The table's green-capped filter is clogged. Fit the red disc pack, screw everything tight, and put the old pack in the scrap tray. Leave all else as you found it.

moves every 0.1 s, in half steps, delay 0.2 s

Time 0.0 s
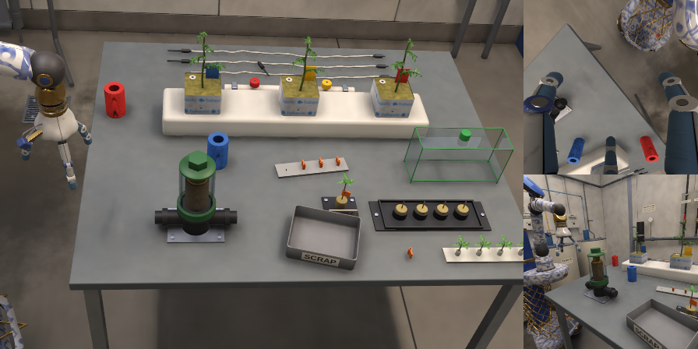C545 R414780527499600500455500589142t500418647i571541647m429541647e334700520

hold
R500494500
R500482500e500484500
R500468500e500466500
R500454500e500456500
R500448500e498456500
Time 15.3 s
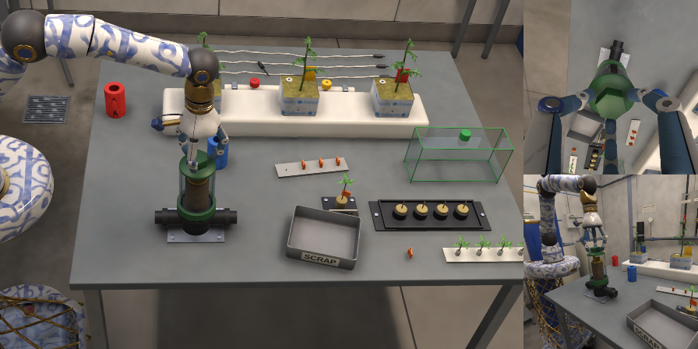C545 R490771527500600500549500587052t500466647i529517647m470517646e411689519

R500500500500610500500
R500500500502612500500
R500500500502612498500
R500498500500612498500
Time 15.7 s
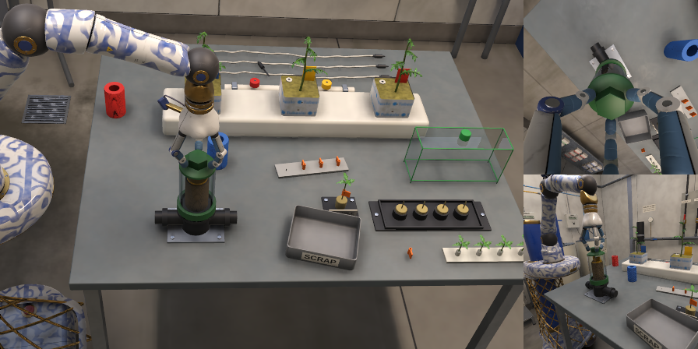C545 R490771527500600500594500535052t500466647i529517647m470517646e411689523

R500498500500610500500
R500500500500612500500
R500500500500610500500
R498498500500610500500
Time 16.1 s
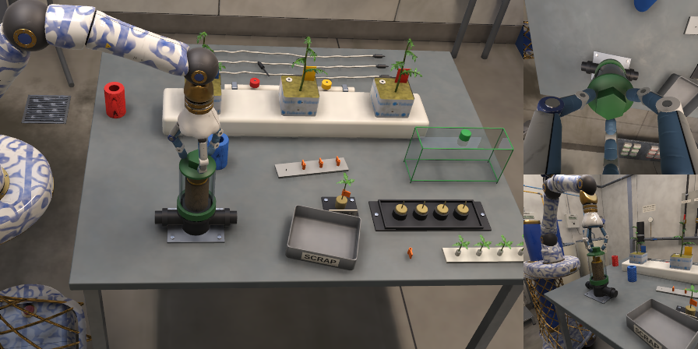C545 R490771527500600500589500455052t500466647i529517647m470517646e410689527

R500498500500612500500
R500500500500610498500
R500500500500610498500
R500500500502610500500
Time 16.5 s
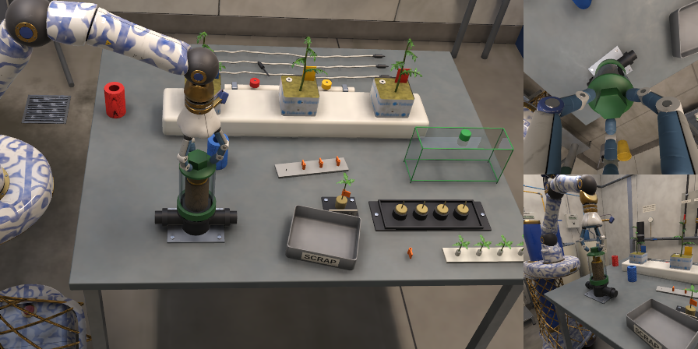C545 R490770527500600500529500404052t500466647i529517647m470517646e410689531

R500500500502612500500
R500500500500610500500
R498498502500610500500
R500500502500612500500
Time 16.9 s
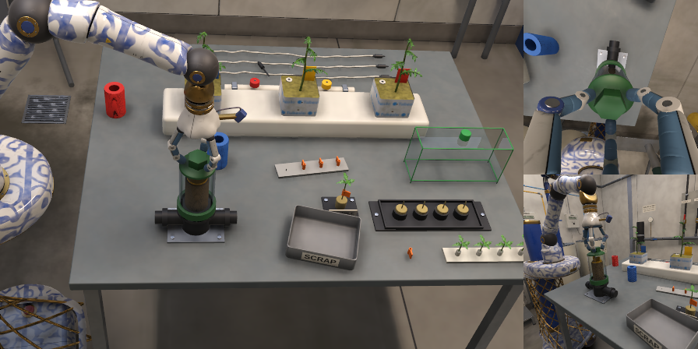C545 R490771527500600500450500413052t500466647i529517647m470517646e410690535

R500500500500600500500
R500500500500580500500
R500500500500550500500
R500500500500522500500
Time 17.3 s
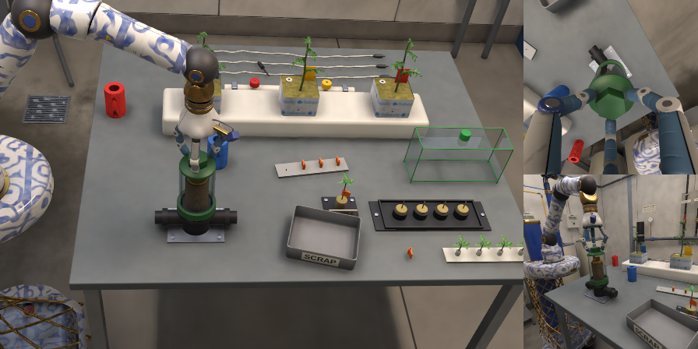C545 R490771527500600500403500477052t500466647i529517647m470517646e411691539

hold
hold
Rt500503500i498498500m502499500
Rt500506500i496497500m504498500
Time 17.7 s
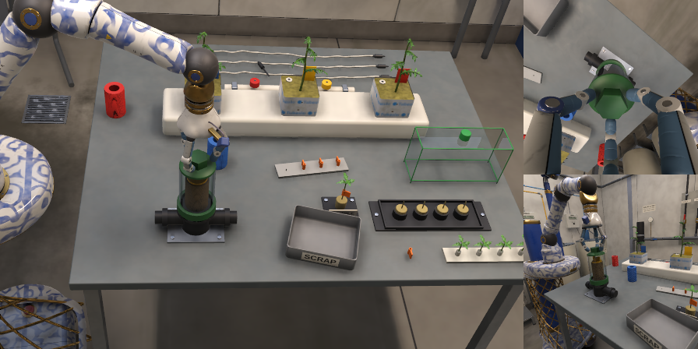C545 R490771527500600500401500486051t500467647i529517647m470517646e411691539

Ri496497500
Rt500506500i496498500m504498500
Rt500506500i496498500m504498500
Rt500503500i496498500m504498500
Rt500500499i499500500m504497500
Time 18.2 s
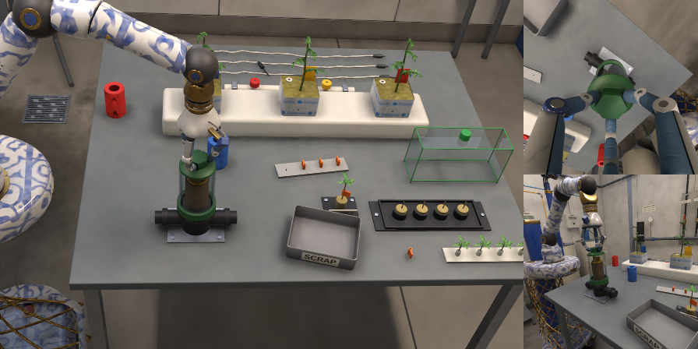C545 R490771527500600500401500486040t500473647i525514647m475515646e411691539

Rt500503499i498499499m500499500
Rt500515494i484491492m514492493
Rt500525489i473484484m525486485
R500498500500496500500t500525488i472483484m527485484
R498498500500480500500
R498498500500460500500t500525488i471482483m528484484
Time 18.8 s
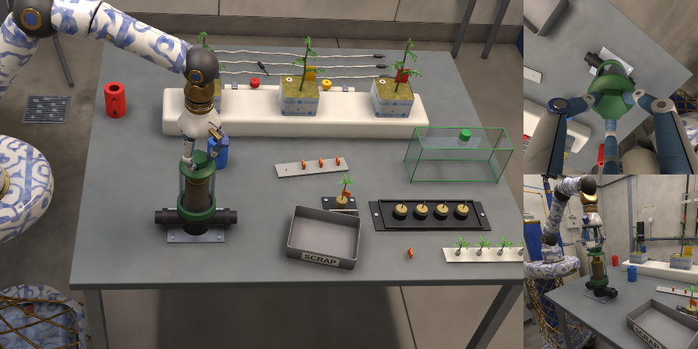C545 R490771527500600500401500485034t500476646i522513646m478513646e411691539

R498498500500430500500t500523489i473483484m526485485
R498498500500404500500t500526487i470481481m530483482
R498498500498392500500t500525488i472482483m528484484
R498498498498390500500t500528485i469480479m531483480
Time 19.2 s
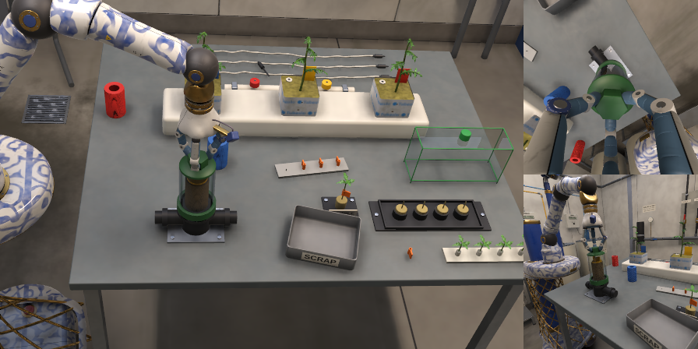C545 R490771527500600500419500441034t500476646i522513646m478513646e410690536

R500498498500390500500t500530483i466478476m534481477
R500498498500388502500t500532482i464478474m536480475
R500498498498388500500
R500498498500390500500
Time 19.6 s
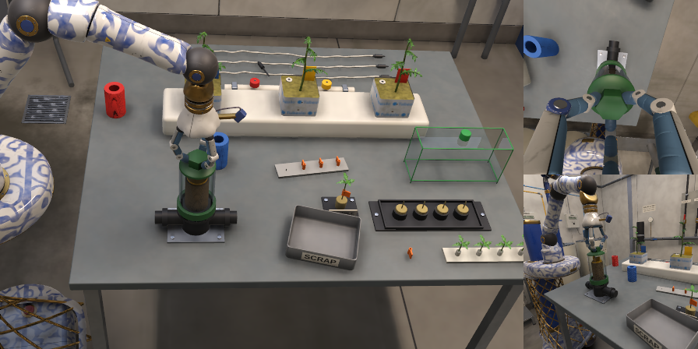C545 R490771527500600500487500401034t500476646i522513646m478513646e410689532

R500498498500388500500
R502498498500390500500
R502498498498390500500
R502498498498390500500
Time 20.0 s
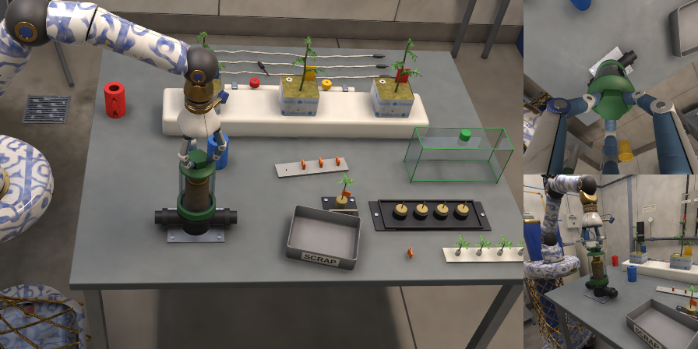C545 R489770527500600500562500422033t500477646i522514646m478513646e410689528

R502498498500390500500t500531482i465477474
R502498498500388500500
R502498498500388500500
R502498500500390500500
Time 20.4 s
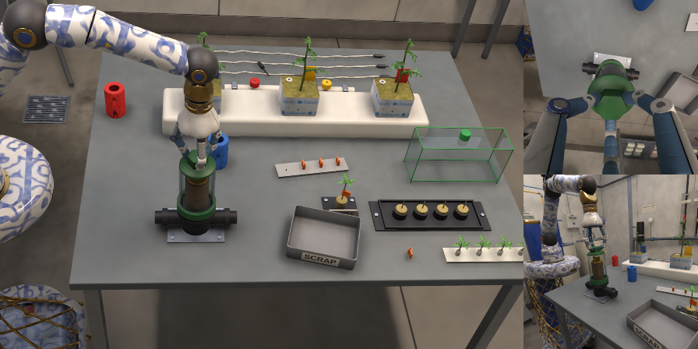C545 R489770527500600500600500491033t500476646i522513646m478513646e410689524

R502498500500390500500
R502498500500390500500
R502498500500390500500
R502498500500390500500
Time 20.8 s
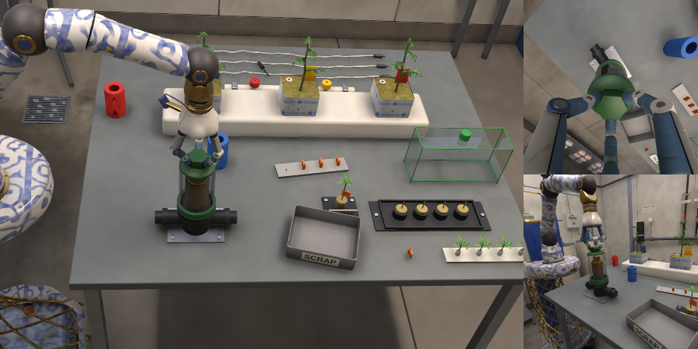C545 R489770527499600500575500566033t500476646i522513646m478513646e411689521

R502498500500388500500e502502474
R500498502500390500500
R500500500500390500500
R500500502500394500500
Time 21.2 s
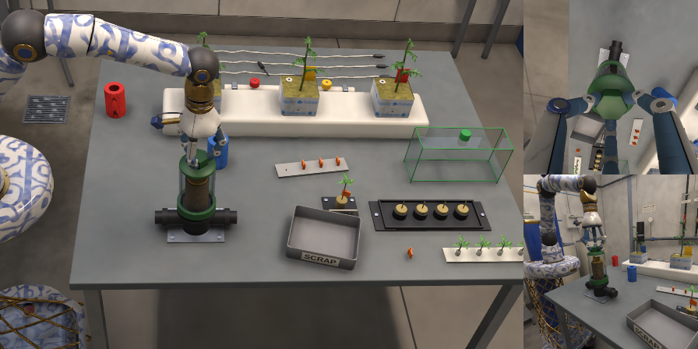C545 R490770527499600500504500600033t500476646i522513646m478513646e411689516

R500498500500410500500
R500500500500432500500
R498500500500464500500t500529484i468478477m533482477
Rt500523489i474481484m527485484
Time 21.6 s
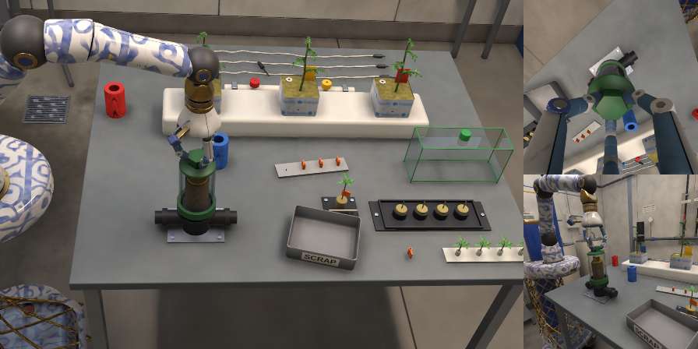C545 R490770527500600500443500582033t500477646i522513646m478513646e411690513

Rt500524488i473481483m528485483
Rt500527486i470479480m531483480
Rt500522489i475483485m526486485
Rt500508497i491494496m510495496
Rt500499500i501500500m499500500
R500500500t500499500i501501500m499501500
Rt500499500i501501500m499501500
Rt500498500i501501500m499501500
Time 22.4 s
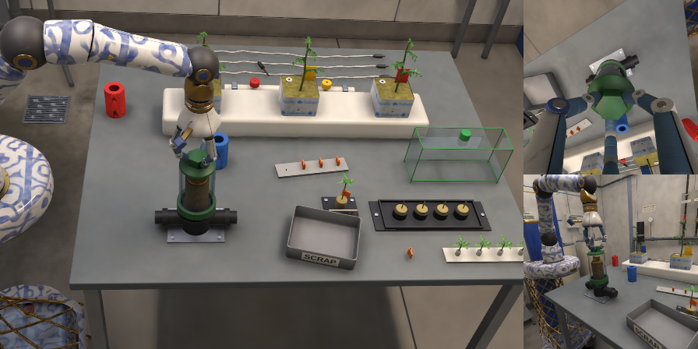C545 R490770527500600500439500579039t500474647i524514646m476514646e411690513

Rt500494500i505502500m496503500
Rt500492500i506503500m494503500
Rt500495500i504502500m496502500
hold
R500500500500502500500
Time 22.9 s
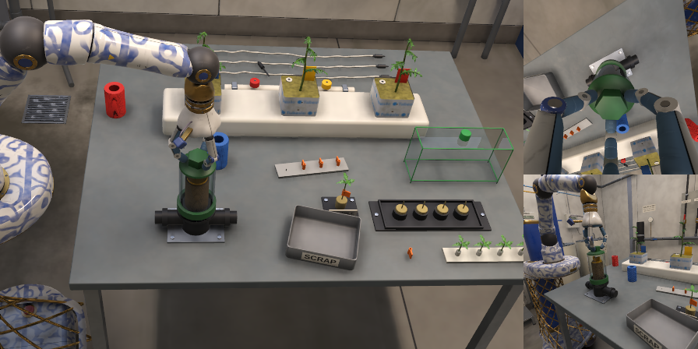C545 R490770527500600500439500579050t500467647i529517646m472517646e411690513

R500500500500514500500
R500500500500534500500
R500500500500566500500
R500500500500596498500
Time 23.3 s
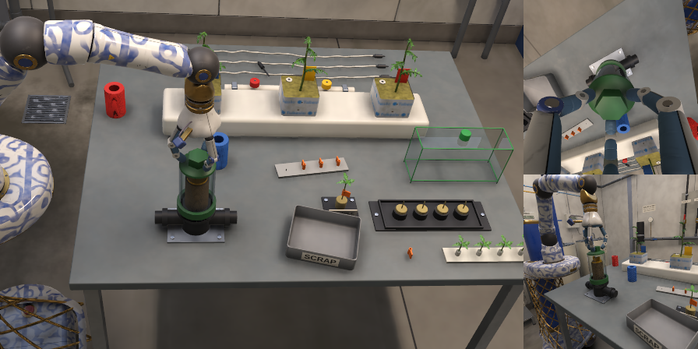C545 R490770527500600500445500583052t500466647i529517646m471517646e411690513

R500498502500610498500
R498498500500610500500
R500500500500612500500
R500500500502612500500
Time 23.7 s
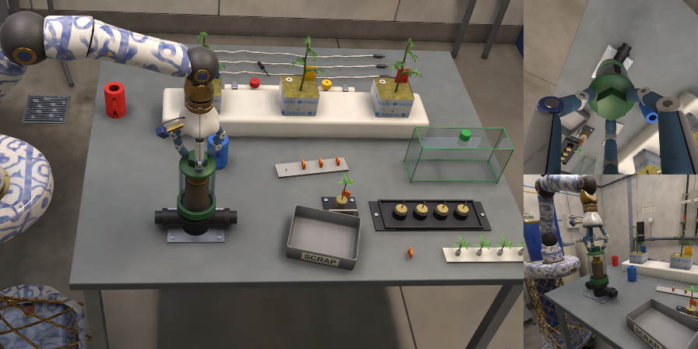C545 R490770527500600500510500599052t500466647i529517646m471517646e411689517

R500498500502612500500
R500498500500610500500
R500500500500610500500
R500500500500612500500
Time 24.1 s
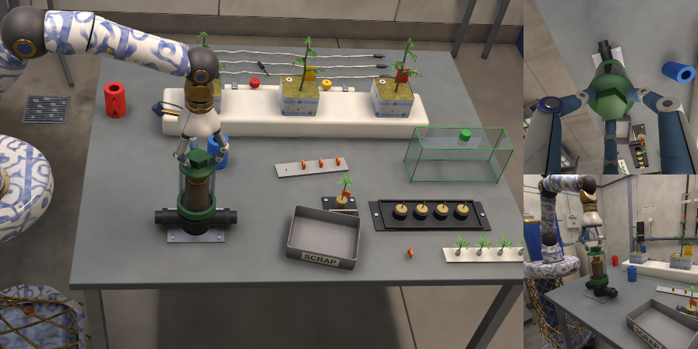C545 R490770527500600501579500561052t500466647i530517646m471517646e411689521

R500498500500612500500
R500498500500612498500
R500500500500612498500
R500500500500612500500
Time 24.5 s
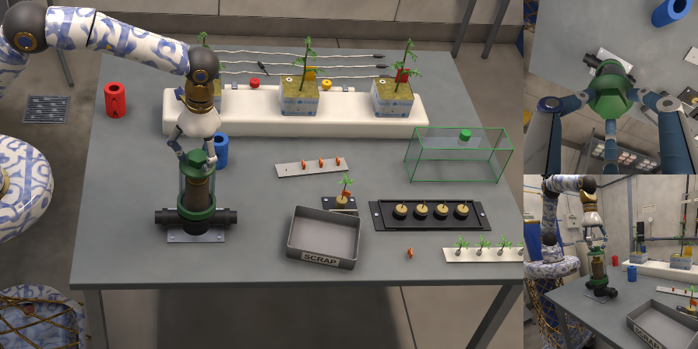C545 R490770527500600500599500484052t500466647i530517646m471517646e410689525

R500500500500612500500
R500500500500610500500
R498500500500610500500
R500500500500612498500
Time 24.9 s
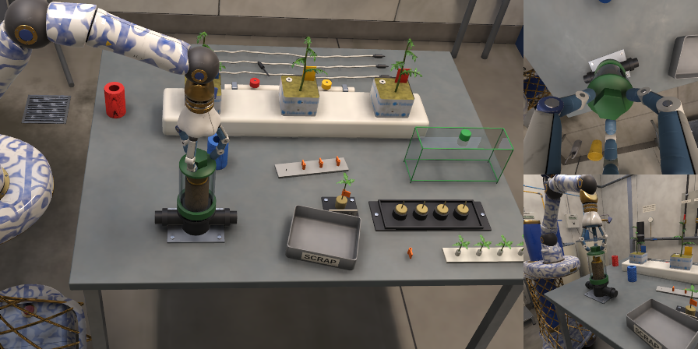C545 R490770527500600500548500412052t500466647i530517646m471517646e410689529

R500500500500610498500
R500498500502610500500
R500498500502612500500
R500500500500612500500
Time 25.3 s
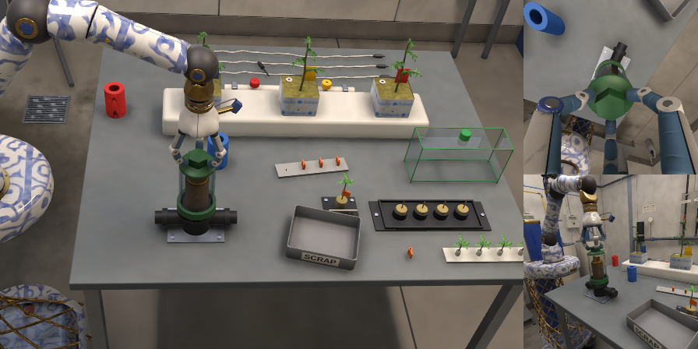C545 R490770527500600500479500402052t500466647i530517646m471517646e410689533

R498500502500610500500
R500500500500608500500
R500500500500588500500
R500500500500566500500
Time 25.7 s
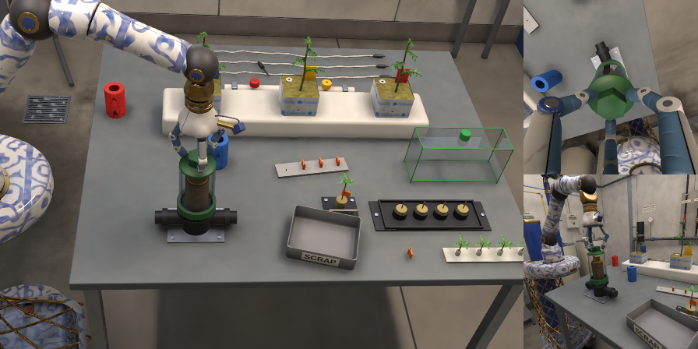C545 R490770527500600500410500457052t500466647i530517646m471517646e410690537

R500498500500536500500
R500498500500512500500
hold
R500500500
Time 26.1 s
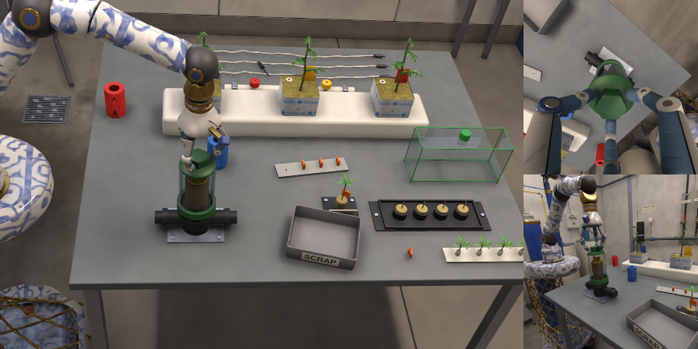C545 R490770527500600500401500486052t500466647i530517646m471517646e411691539

Rt500503500i498499501m501499501
Rt500505500i496498501m503498501
Rt500505500i496498500m504498500
Rt500505500i495497500m505497500
Rt500505500i495497500m505497500
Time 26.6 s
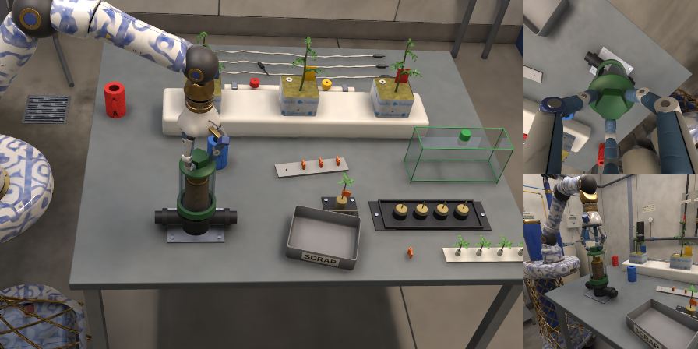C545 R490770527500600500401500486043t500471647i526515647m474515647e411691539

Rt500505500i495497500m505497500
Rt500501500i499499500m505497500
Rt500512495i485491493m515492493
Rt500523489i471483483m527484484
Rt500523489i470483482m528484483
R500498500500498500500
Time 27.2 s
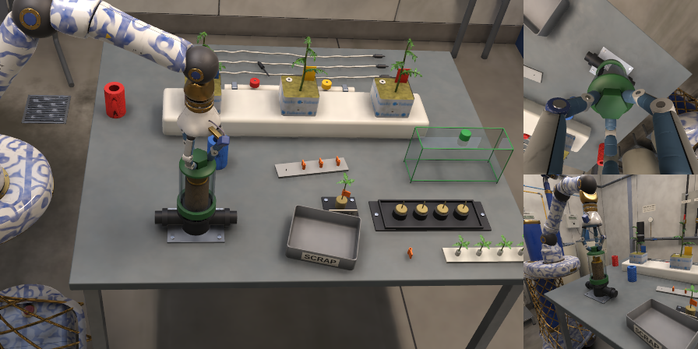C545 R490770527500600500401500486035t500475647i523513647m478513647e411691539

R500496500500484500500t500522489i472484483
R500494500500466500500
R500494500500436500500t500523488i471482481m529484481
R500494500500408500500t500526486i467480478m532482478
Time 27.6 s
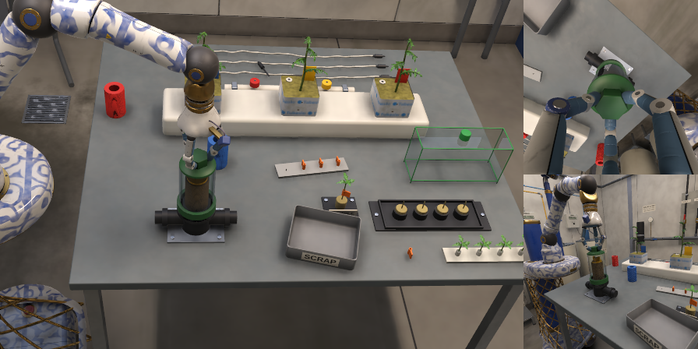C545 R490770527500600500402500478034t500476646i522513647m478512647e411691538

R500492500500396500500t500529484i465478474m535480474
R500492498500394498500t500530483i463477472m537479472
R500494498500392498500
R500494498500392500500m537480472
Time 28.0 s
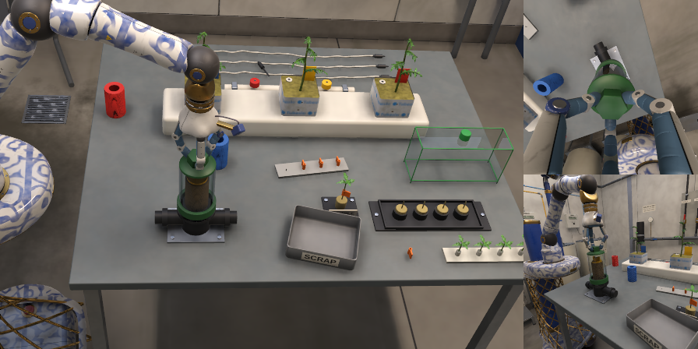C545 R490770527499600500435500424034t500476646i522514647m478512646e410690534

R500492498500392500500
R500494498500392500500
R500494498500392500500
R500494498500392500500
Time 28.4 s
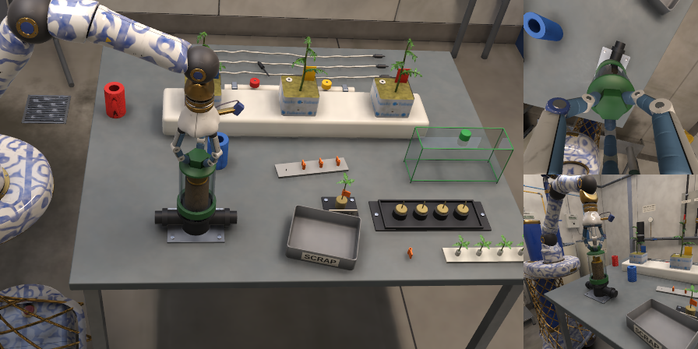C545 R490770527500600500508500400034t500476646i521513646m478512646e410689530

R502494498500392500500
R502494498500392500500
R502494498500392500500
R502494498500394500500
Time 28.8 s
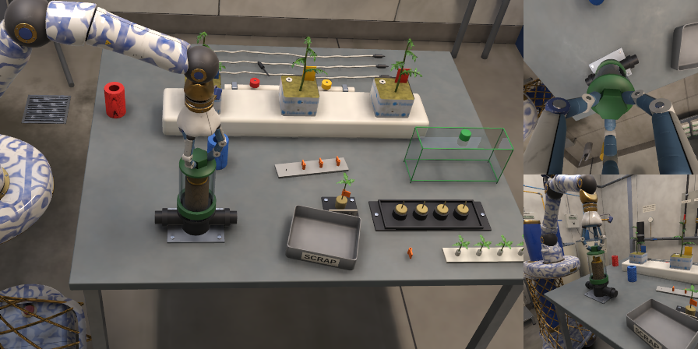C545 R490769527499600500583500444033t500476646i521513646m478512646e410689527

R502494500500394500500
R502494500500392500500
R502494500500394500500i465477473m537481473
R502494500500392500500
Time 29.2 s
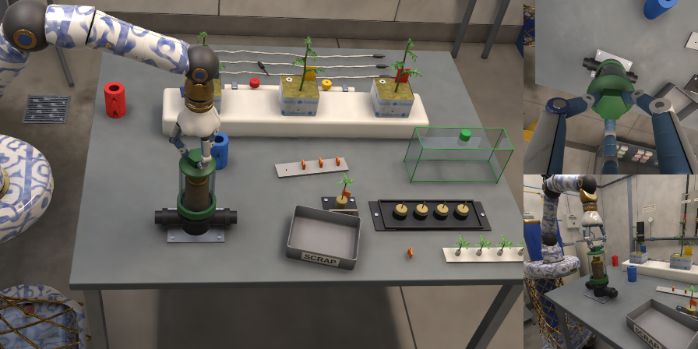C545 R490769527499600500600501508033t500476646i522513646m478512646e410689523

R502494500500392500500
R502494500500392500500
R500494500500392500500
R500494500500392500500
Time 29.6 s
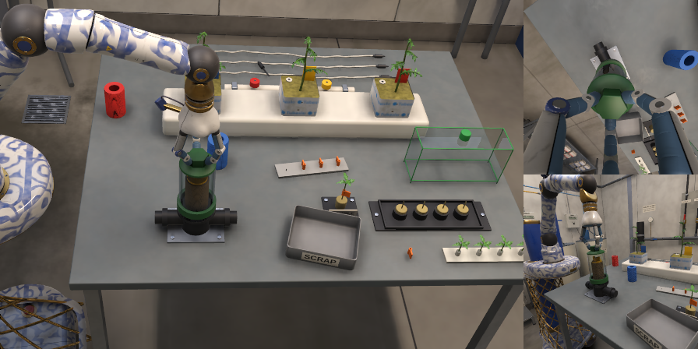C545 R490769527499600500565500576033t500476646i522512647m478512646e411689520

R500494500500394500500
R500494500500394500500
R500494500500392500500
R500494500500394500500
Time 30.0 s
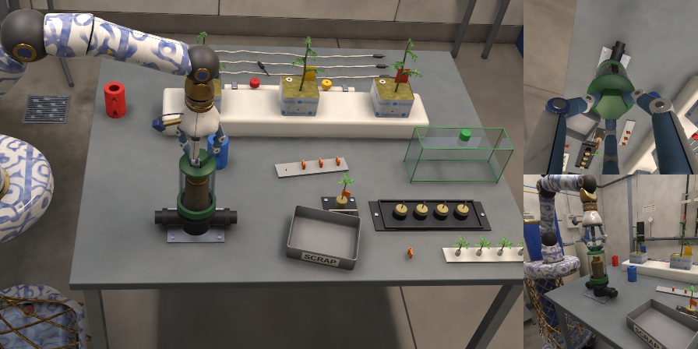C545 R490769527499600500492500600033t500476646i522513647m479512646e411689516

R500494500500414500500e501504478
R500496500500436500500
R498496500500464500500
hold
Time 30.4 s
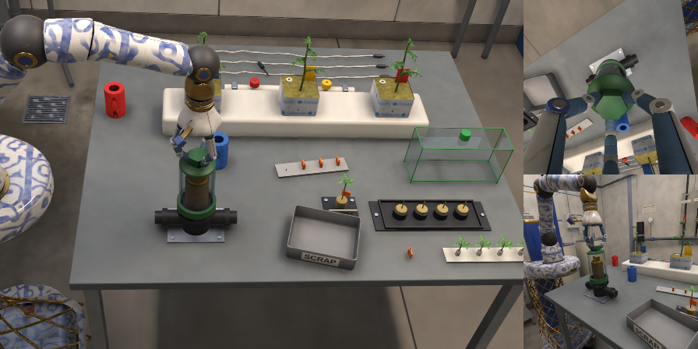C545 R490768527500600500431500572033t500476646i522512647m479513646e411690512

R498498500500498500500
hold
hold
R500482500500504500500
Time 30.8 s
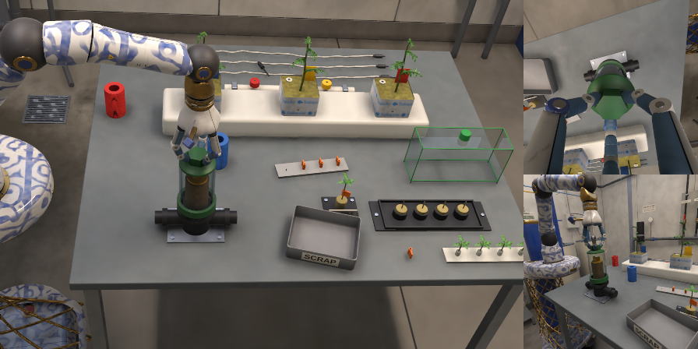C545 R490768527500600500423500564033t500476646i522512647m479513646e411690512

R500462500500508500500
R500448500500516500500
R498440500500524500500t500527485i466481476m533480476
R498426500500536500500t500529484i462481473m535477473
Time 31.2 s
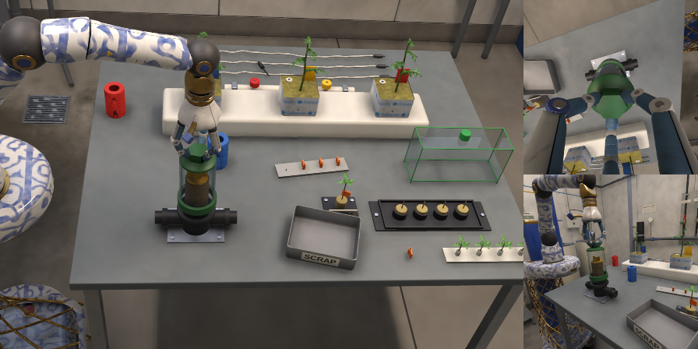C545 R490762527500600500427500569033t500476646i523510646m480514646e410689512

R498414500500546500500i461483473m534476473
R500410502500550500500
R500412500500548500500
R496428498500544500500
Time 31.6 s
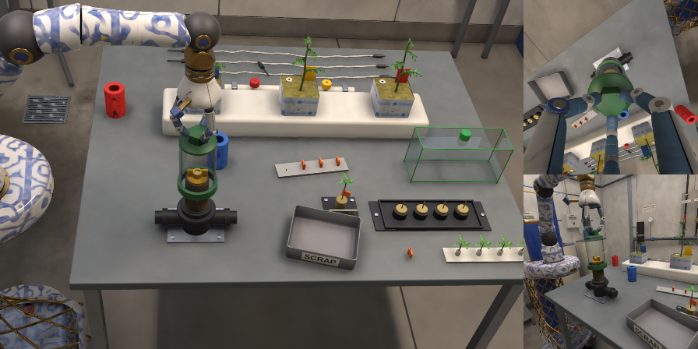C545 R490745527500600500451500587033t500476646i523510646m479514646e409688515

R488446493500538500500
R475470484500534500500
R458486471500536500500i461484473m534476473
R436496456500546500500
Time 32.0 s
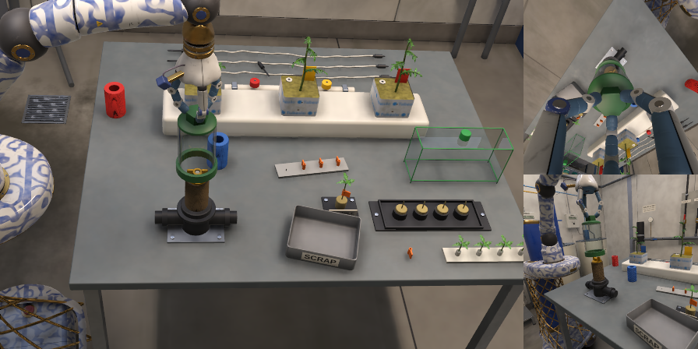C545 R488734525500600500479500598033t500476646i523510646m479514646e408687516

R421500447500554500500
R419510447500558502500
R427524454500560502500
R442550463500560500500
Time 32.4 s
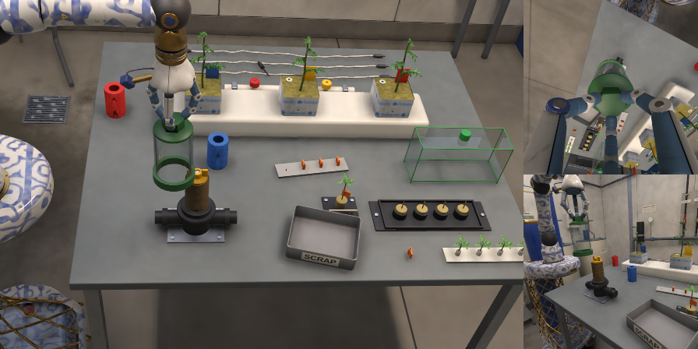C545 R472735515500600500516500599033t500476646i522511646m478513646e391679516

R456572469500560500500
R465588474500562502500i462484473m535476472
R469596478500562502500
R471600482500562500500
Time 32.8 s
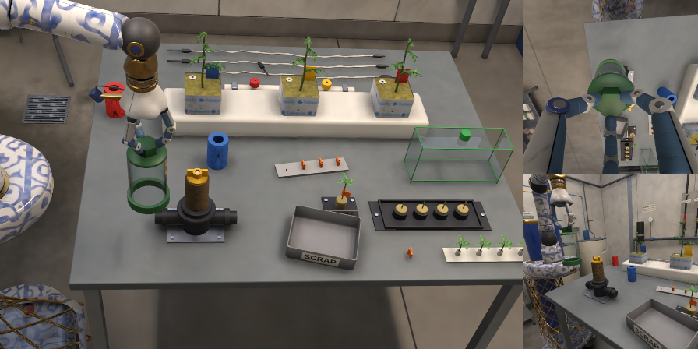C545 R462749508500600500558500582033t500476646i522512646m478513646e382676517

R473600482500558500500
R479602485500546500500i464483475
R487596489500530500500
R492580496500516500500i466482476m539479472
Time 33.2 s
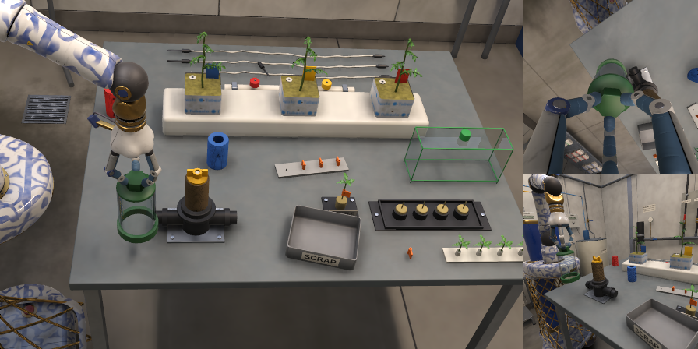C545 R456771505500600500586500552033t500477646i519513645m475511646e383676516

R496562500
R500542500
R500526500
R500518500i467481476m540480471
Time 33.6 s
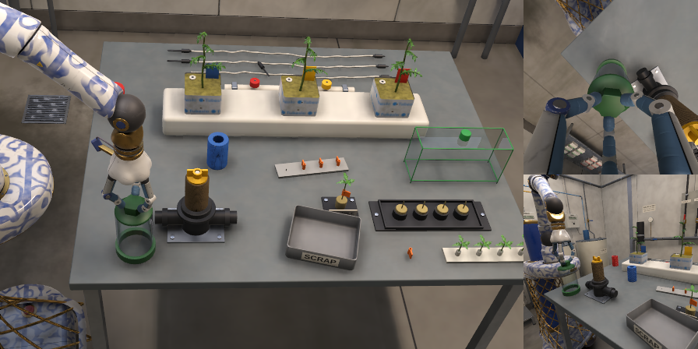C545 R456786504499600500589500545033t500477646i519513645m475511646e388678514

R498516500
R500516498500500500500
Rt500529484i466478475m539480474
hold
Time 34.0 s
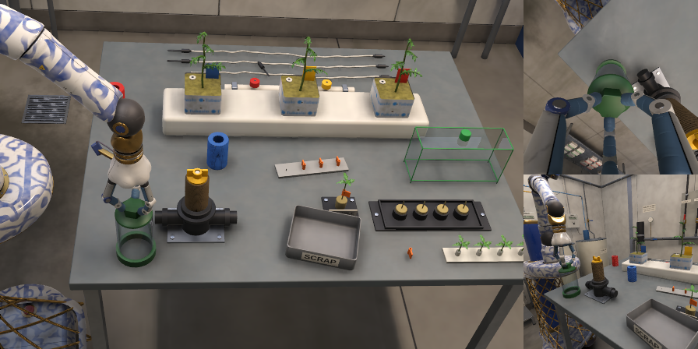C545 R455787505500600500589500545033t500477645i519513645m476512646e389678514

hold
R502516496t500516493i481488490m522489490
R502516496500496500500t500501500i499500500m501500500
R502514496t500499500i500501500m499500500
Rt500499500i500501500m499500500
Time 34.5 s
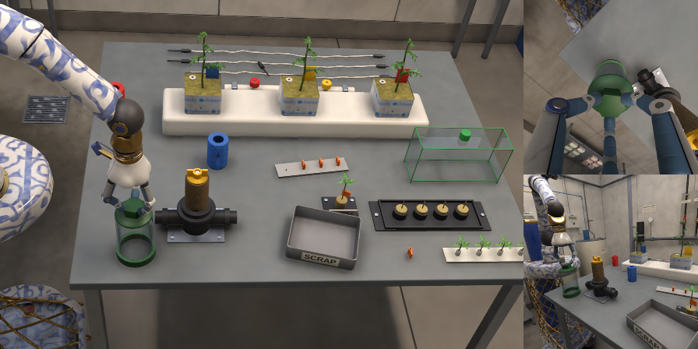C545 R455787505501600500589500546035t500476645i521513646m476512646e389678514

R502508496t500499500i500501500m499501500
R500496498t500498500i501500500m498501500
R500474500500502500500t500493500i506502500m495504500
R502454502500506500500t500492500i507502500m497503500
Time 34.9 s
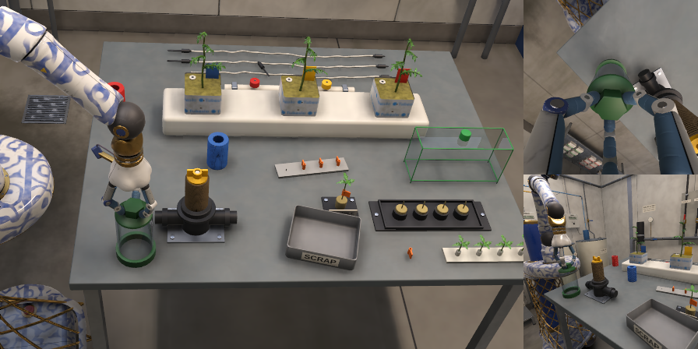C545 R455789504500600500589500547039t500473646i523515646m474513646e389678514

R514450509500526500500t500495500i506502500m498503500
R527456518500548500500i503501500
R541462526502568502500
R548466531502582500500i500500501
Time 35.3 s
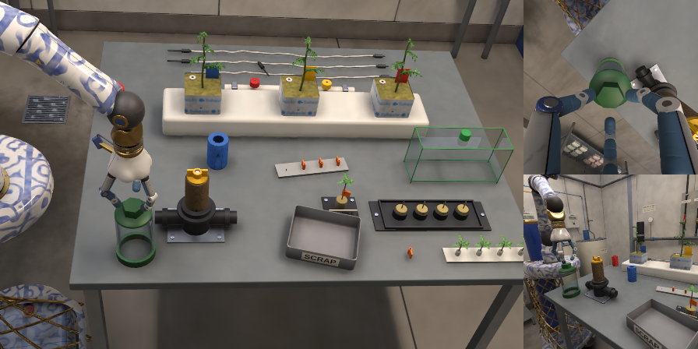C545 R457780505500600500594500534052t500466646i530517646m471516646e387677516

R552470533500588500500t500500501
R552474535500590500500
R554476537500590498500
R554480535500590498500
